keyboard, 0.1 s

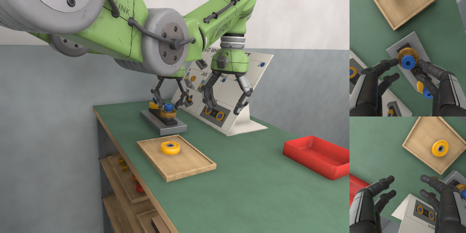R 144 183 624, 0 100 0, -90 0 44, 55, tips 18 -36 147, 18 35 147, -18 35 147, -18 -35 147. L -7 234 794, 0 100 0, -99 0 11, 39, tips 18 28 147, 18 -27 146, -18 -26 146, -18 26 146. Base. Camera 323, 2 33 94, 100 -5 0

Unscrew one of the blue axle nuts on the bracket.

L> d3 s3 e13
